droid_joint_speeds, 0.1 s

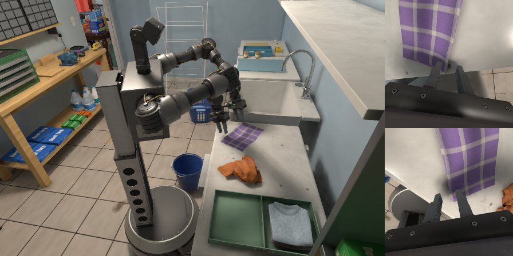R joints 102 -19 -118 94 -75 3 161, 447 23 900, 20 -23 -95, 61 -73 31, 30. L joints 101 23 -124 96 -43 0 24, 587 140 898, 20 -24 -95, -61 72 -31, 31. Torso joints 745. Base. Camera 142 -1031 1713, 9 81 -58, 99 -15 -4

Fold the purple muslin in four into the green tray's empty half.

[0.16, 0.25, 0.18, 0.22, 0.11, 0.04, -0.39, 0.72, 0.15, -0.08, 0.12, -0.07, -0.34, 0.29, 0.45, 0.72, 0.000, 0.000, 0.000, 0.00]
